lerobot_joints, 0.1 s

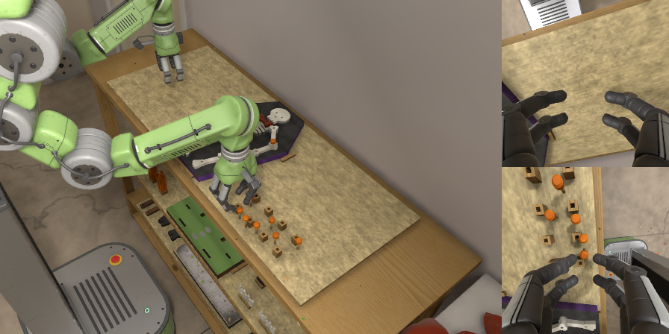R joints 28 -29 57 83 122 145 -81, 371 -351 73, -1 0 -100, -100 8 1, 22, tips 18 -19 147, 18 19 146, -18 20 146, -18 -19 146. L joints -9 -8 47 77 112 156 14, 478 139 102, 0 0 -100, 29 96 1, 50, tips 19 33 132, 18 -33 132, -18 -33 132, -18 33 132. Torso joints 790. Base. Camera -20 -911 893, 42 55 -72, 80 -60 2
{"right_j1.pos": 27.7, "right_j2.pos": -28.7, "right_j3.pos": 57.3, "right_j4.pos": 82.7, "right_j5.pos": 121.9, "right_j6.pos": 145.1, "right_j7.pos": -81.1, "right_grip.pos": 18, "right_thumb_x.pos": 18.3, "right_thumb_y.pos": -19.3, "right_thumb_z.pos": 146.9, "right_index_x.pos": 18.4, "right_index_y.pos": 19.1, "right_index_z.pos": 146.4, "right_middle_x.pos": -18.4, "right_middle_y.pos": 19.5, "right_middle_z.pos": 146.3, "right_ring_x.pos": -18.4, "right_ring_y.pos": -19.4, "right_ring_z.pos": 146.4, "left_j1.pos": -8.5, "left_j2.pos": -8.1, "left_j3.pos": 47.1, "left_j4.pos": 77.2, "left_j5.pos": 112.3, "left_j6.pos": 156.4, "left_j7.pos": 14.4, "left_grip.pos": 39, "left_thumb_x.pos": 18.5, "left_thumb_y.pos": 32.7, "left_thumb_z.pos": 131.8, "left_index_x.pos": 18.4, "left_index_y.pos": -32.8, "left_index_z.pos": 131.7, "left_middle_x.pos": -18.4, "left_middle_y.pos": -32.5, "left_middle_z.pos": 131.9, "left_ring_x.pos": -18.4, "left_ring_y.pos": 32.7, "left_ring_z.pos": 132.0, "t1.pos": 789.7, "forward.pos": 0.0, "left.pos": 0.0, "turn_left.pos": 0.0}

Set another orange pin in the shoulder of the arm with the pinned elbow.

{"right_j1.pos": 27.5, "right_j2.pos": -28.5, "right_j3.pos": 56.6, "right_j4.pos": 82.9, "right_j5.pos": 122.3, "right_j6.pos": 144.6, "right_j7.pos": -80.5, "right_grip.pos": 18, "right_thumb_x.pos": 18.3, "right_thumb_y.pos": -19.2, "right_thumb_z.pos": 146.9, "right_index_x.pos": 18.4, "right_index_y.pos": 18.5, "right_index_z.pos": 146.5, "right_middle_x.pos": -18.4, "right_middle_y.pos": 18.7, "right_middle_z.pos": 146.1, "right_ring_x.pos": -18.4, "right_ring_y.pos": -18.7, "right_ring_z.pos": 146.2, "left_j1.pos": -8.5, "left_j2.pos": -8.0, "left_j3.pos": 47.1, "left_j4.pos": 77.2, "left_j5.pos": 112.4, "left_j6.pos": 156.4, "left_j7.pos": 14.4, "left_grip.pos": 39, "left_thumb_x.pos": 18.5, "left_thumb_y.pos": 32.8, "left_thumb_z.pos": 132.7, "left_index_x.pos": 18.4, "left_index_y.pos": -33.1, "left_index_z.pos": 131.8, "left_middle_x.pos": -18.4, "left_middle_y.pos": -32.5, "left_middle_z.pos": 131.9, "left_ring_x.pos": -18.4, "left_ring_y.pos": 32.7, "left_ring_z.pos": 132.0, "t1.pos": 789.7, "forward.pos": -0.1, "left.pos": 0.0, "turn_left.pos": 0.0}
